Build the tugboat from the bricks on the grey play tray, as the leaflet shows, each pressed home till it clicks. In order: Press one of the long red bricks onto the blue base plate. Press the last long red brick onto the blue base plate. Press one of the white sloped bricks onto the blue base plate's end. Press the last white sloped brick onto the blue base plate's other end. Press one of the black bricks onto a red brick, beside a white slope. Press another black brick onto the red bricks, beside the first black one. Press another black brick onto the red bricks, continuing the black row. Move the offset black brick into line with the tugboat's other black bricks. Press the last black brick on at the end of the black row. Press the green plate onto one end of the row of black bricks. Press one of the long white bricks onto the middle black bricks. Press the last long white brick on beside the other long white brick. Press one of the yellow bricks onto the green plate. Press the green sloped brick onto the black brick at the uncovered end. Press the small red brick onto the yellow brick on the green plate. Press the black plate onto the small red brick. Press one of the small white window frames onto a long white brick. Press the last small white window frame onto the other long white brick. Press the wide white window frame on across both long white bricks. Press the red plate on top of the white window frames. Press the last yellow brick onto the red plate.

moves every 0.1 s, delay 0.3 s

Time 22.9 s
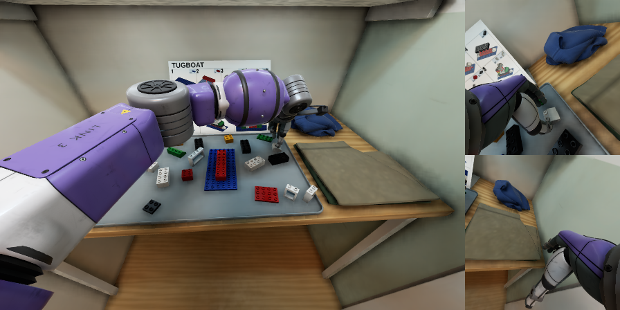C540 R614557287500600500547500588096t515488623i521606624m504606625r487607622e622532196 L543585367500600500494500400040t515481624i524426625m506426625r490459566e472534311 E521539

L500504501
L500509501
L500514501
L500516501
L500511500
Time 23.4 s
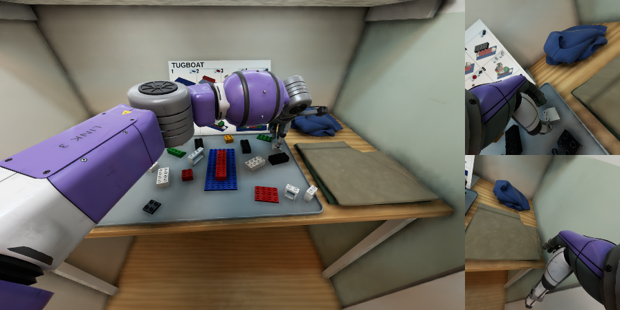C540 R614557287500600500547500588096t515488623i521606624m504606625r487607622e622532196 L543586367500600500494500400040t515481624i524426625m506426625r490459566e472535311 E521539

hold
L500500500
hold
Lt500498500i500502500m500502500
